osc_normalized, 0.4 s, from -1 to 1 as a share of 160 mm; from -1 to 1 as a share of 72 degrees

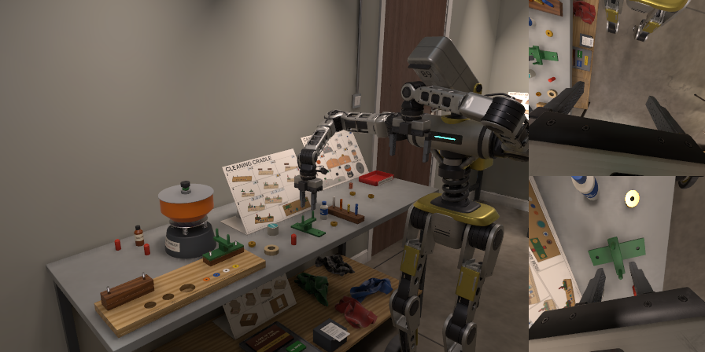R 337 -436 114, 0 0 -100, -10 99 0, 43. L 276 -38 392, 0 0 -100, 0 100 0, 110. Base. Camera 1512 675 773, -62 -72 -31, -76 65 -3

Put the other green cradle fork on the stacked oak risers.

[0.006, 0.003, -0.024, 0.000, 0.000, 0.000, 0.21, 0.000, 0.000, 0.000, 0.000, 0.000, 0.000, -1.00, 0.000, 0.000, 0.000]
